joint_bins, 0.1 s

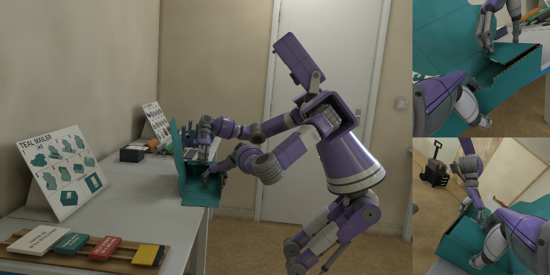R joints 81 23 -33 64 86 -92 -73, 569 -98 872, -1 18 -98, -11 98 18, 67, tips 15 6 124, 21 87 125, 3 90 126, -13 87 121. L joints 77 34 -77 114 14 -74 80, 500 29 794, 10 -14 -99, -99 2 -11, 61, tips 15 -11 124, 21 -84 125, 4 -91 125, -12 -78 121. Torso joints 395. Base. Camera 348 1611 1314, 13 -97 -19, -99 -14 6

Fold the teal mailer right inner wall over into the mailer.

129 129 134 119 137 123 121 179 128 128 128 128 128 128 128 128 128 128 128 128 128 128 128 128 128 128 128 123 128 128 128 128 128 128 128 128 128 128 128 128 128 128 128 128
